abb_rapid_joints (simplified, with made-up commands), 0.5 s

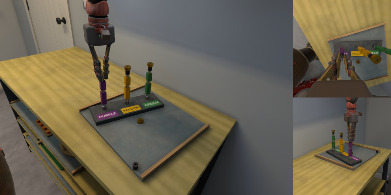R joints 12 4 46 87 0 42 -72, 551 -111 194, 0 0 -100, 87 -50 0, 11. Torso joints 322. Base. Camera 107 -547 496, 74 40 -54, 51 -85 8
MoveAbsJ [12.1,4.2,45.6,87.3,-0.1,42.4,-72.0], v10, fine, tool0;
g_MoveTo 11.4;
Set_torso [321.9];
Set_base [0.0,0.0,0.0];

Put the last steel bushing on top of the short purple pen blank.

MoveAbsJ [12.2,4.4,45.8,87.3,0.2,42.1,-72.3], v10, fine, tool0;
g_MoveTo 22.5;
Set_base [0.1,0.0,0.0];
